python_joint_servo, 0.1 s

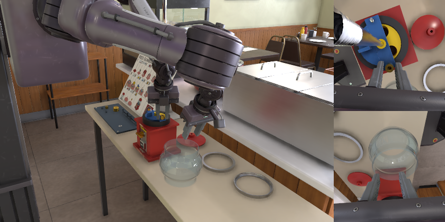R joints 69 61 -90 108 -59 3 43, 427 -170 188, 0 42 -91, -100 0 0, 37. L joints 102 -4 -128 94 -64 5 71, 427 23 177, 10 22 -97, 91 -41 0, 22. Torso joints 876. Base. Camera -65 -845 618, 47 79 -39, 86 -50 1
right.servo_j([1.213, 1.069, -1.563, 1.884, -1.025, 0.057, 0.751])
right.gripper.move(0.037)
left.servo_j([1.783, -0.073, -2.231, 1.636, -1.122, 0.089, 1.244])
left.gripper.move(0.022)
torso.move(0.876)
base.move(0.000, 0.000, 0.000)

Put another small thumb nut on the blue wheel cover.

right.servo_j([1.210, 1.067, -1.565, 1.882, -1.021, 0.055, 0.748])
left.servo_j([1.811, -0.070, -2.228, 1.655, -1.121, 0.107, 1.254])
torso.move(0.878)
base.move(0.000, 0.000, -0.001)
